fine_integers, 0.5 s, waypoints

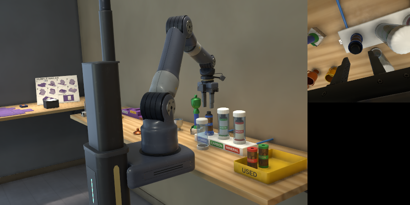R 509 231 198, -1 1 -100, 1 -100 -1, 44. Base. Camera -588 -1045 503, 51 84 -16, 85 -52 -5
50856,23123,19821,-31338,-168,90,4367,0,0,0

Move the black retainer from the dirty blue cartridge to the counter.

51901,23879,16164,-31388,-186,56,29,7,-3,-3
